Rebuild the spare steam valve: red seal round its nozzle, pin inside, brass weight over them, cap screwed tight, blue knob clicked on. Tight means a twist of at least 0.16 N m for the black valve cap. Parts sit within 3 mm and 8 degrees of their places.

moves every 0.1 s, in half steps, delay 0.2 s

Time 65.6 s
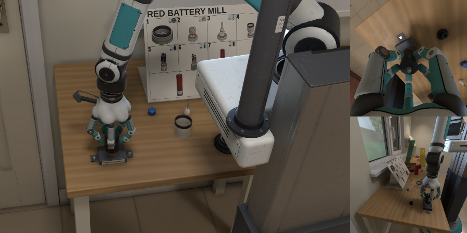C542 R474768513500600500590500544048t500467647i531490647m519526646r482526647l471491646e511610504

R504498500500400500500
R502498500500400500500
R502498500500398500500
R502500498500398500500
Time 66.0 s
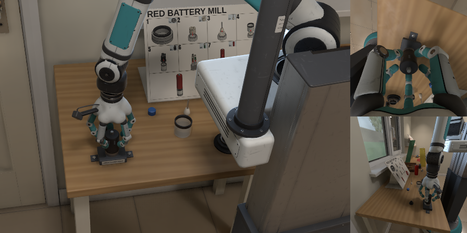C542 R474768513500600500534500594052t500466647i533489647m520528646r480528647l468490647e511610504

R502500498500400500500
R502498500500400500500
R502498500500398500500
R502498500500398500500
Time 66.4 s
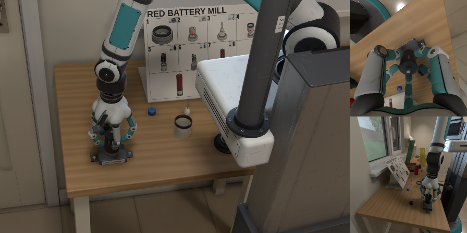C542 R474768513500600500459500591052t500466647i533489647m520528646r480528647l468490647e511610504

R502498500500400500500
R502498500500400500500
R504498500500398500500
R504498498500398500500
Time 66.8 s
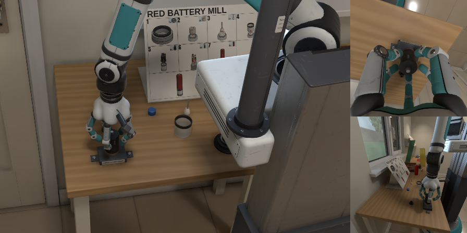C542 R474768513500600500407500536052t500466647i533489647m520528646r480528647l468490647e511610504

R502498498500400500500
R502498500500400500500
R502498500500398500500
R502498500500398500500
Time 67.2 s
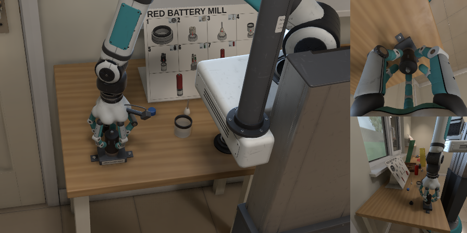C542 R474768513500600500408500461052t500466647i533489647m520528646r480528647l468490647e511610504

R502498500500398500500
R502498500500400500500
R502498498500406500500
R502498498500442500500
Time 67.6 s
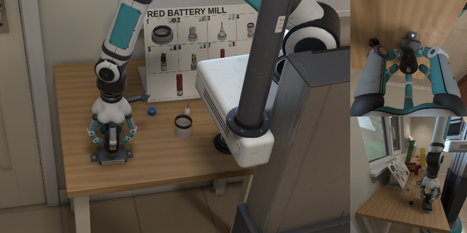C542 R474768513500600500462500408052t500466647i533489647m520528646r480528647l468490647e511610504

R504498500500480502500
hold
R502498500
Rt500502500i498501500m499499500r501498500l502501500
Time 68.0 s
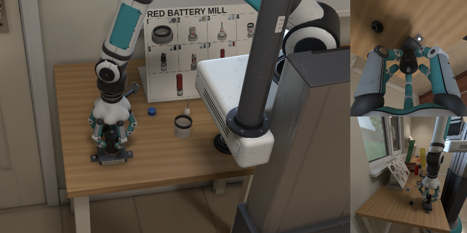C542 R475768513500600500496500400052t500466647i533489647m520528646r480528647l468490647e511610504

R502498498500502500500t500505500i495502500m497496500r503495500l506502500
R502498500500504500500
R502498500500506500500t500505500i495502500m497496500r503495500l506502500
R502498500500506500500t500505500i495502500m497496500r503495500l506502500
R502498498500506500500t500505500i495501500m497496500r503496500l506502500
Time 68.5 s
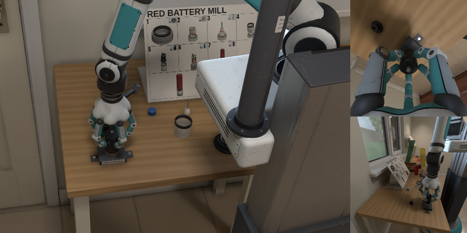C542 R474768513500600500494500400044t500470647i529491647m518525646r482524647l472491647e511610504

R504498498500512500500t500499500i497501500m497496500r503495500l503501500
R504498500500546500500t500503499i497501499m498498499r502498499l504501498
R504500500500582500500t500507497i492503496m495494496r505494496l509502495
R502500500500598500500t500511495i487505493m492490494r508490493l515504492
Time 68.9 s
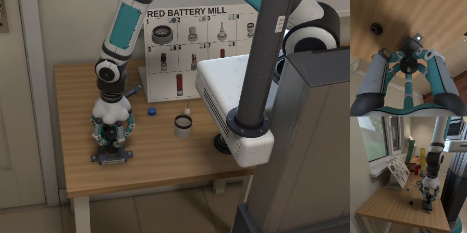C542 R474768513500600500488500401039t500472647i527491648m516522647r485521647l475492648e511610504

R502498498500602500500t500511495i486505493m491489493r509488493l516504492
R502498498500602500500
R502498498500602500500r508488494
R502498498500602500500
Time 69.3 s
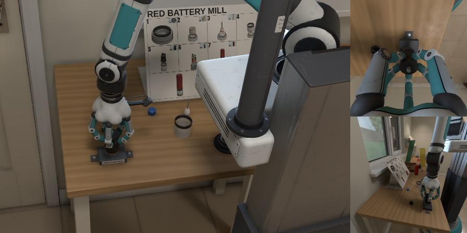C542 R474768513500600500428500431036t500473646i525492646m516521646r485520646l476493647e511610504

R502498498500600500500
R502498498500600500500
R502498498500602500500
R502498498500602500500
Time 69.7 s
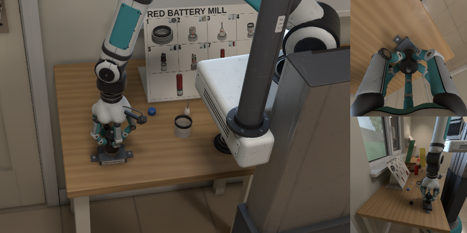C542 R474768513500600500400500500036t500473646i525492646m516521646r485520647l476493647e511610504

R502498498500602500500
R502498498500602502500
R502498498500602502500
R502498498500602500500r509488493l516503493
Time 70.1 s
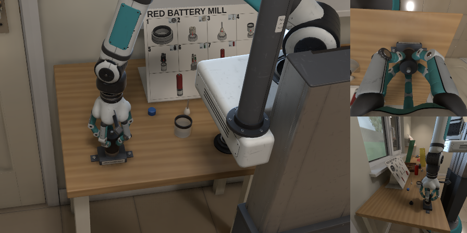C542 R475768513501600500429501570036t500473646i525492646m515521646r485520647l476493647e511610504

R500498498500602500500
R500498498500600500500
R500498498500600502500
R500498498500602502500
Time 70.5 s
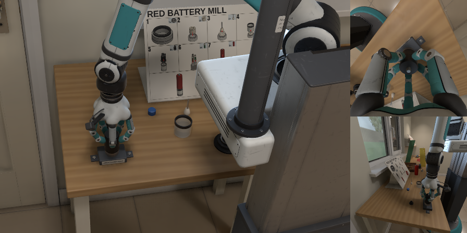C542 R475768513501600500498500600036t500473646i525492646m515521646r485520647l476493647e511610504

R500498498500602502500
R500498498500602500500
R500498498500602500500
R500498500500602502500
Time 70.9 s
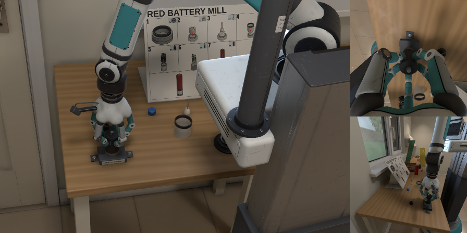C542 R475768513500600500568500573036t500473646i525492646m516521646r485520647l476493647e511610504

R500498500500594502500
R500498500500558500500
R500498500500520500500
hold
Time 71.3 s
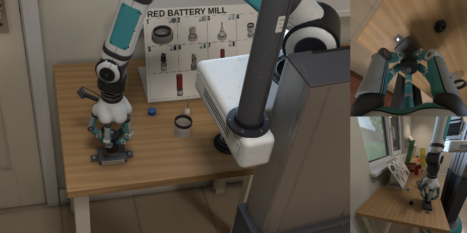C542 R475768513500600499600500507036t500474646i525492646m516522646r485520647l476493647e511610504

hold
Rt500505498i493502497m496495497r504494497l508501497
R502496500502496500500t500501500i499500500m500499500r500499500l501500500
R502496500500494500500t500499500i501500500m500501500r500501500l499500500
R502498500500494500500r500501500
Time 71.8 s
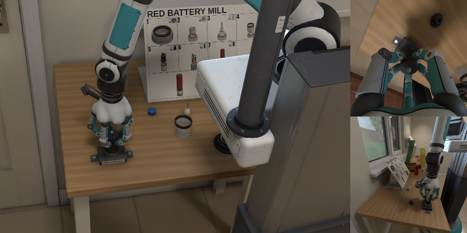C542 R475768513500600499600500498036t500473646i525492646m516522646r485521647l476493647e511610504

R502498500500494502500t500499499i501499499m500500499l499500499
R502498498500486502500t500499500m501500500r500501500
R502498500500452500500t500495500i505498500m504503500r497504500l495498500
R502498500500416500500t500494500i505498500m505506500r495507499l493497500
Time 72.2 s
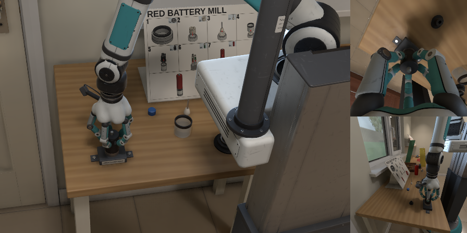C542 R474768513500600500600500502040t500472646i527492647m516524646r483522647l474492647e511610504

R502498500500400500500t500495500m504505500
R502498500500398500500m501502500r498503500
R502498500500396500500r500501500
R504500500500396500500
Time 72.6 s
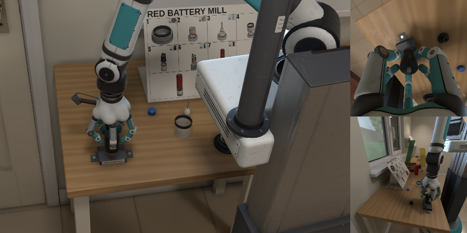C542 R474768513500600500585500553052t500466646i532490646m520528646r480527646l469490647e511610504

R504498498500396500500
R502498498500398500500
R502498500500398500500
R502498500500396500500
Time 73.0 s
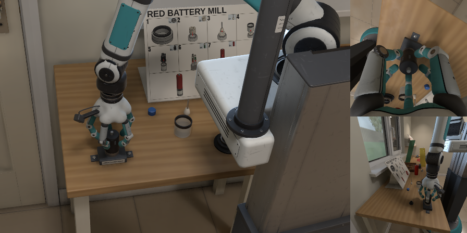C542 R474768513500600500522500598053t500466646i532490646m520528646r479528647l467490647e511610504

R502498500500396500500
R502498500500398500500
R502498500500398500500
R502498498500396500500
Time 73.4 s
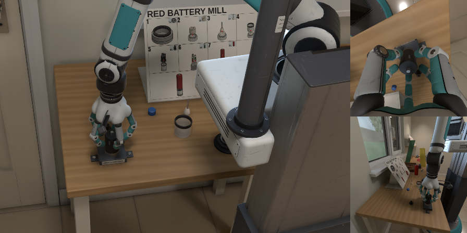C542 R474768513500600500447500585053t500466646i532490646m520528646r480528647l467490647e511610504

R502498498500396500500
R504498500500398500500
R504498500500398500500
R502498500500396500500
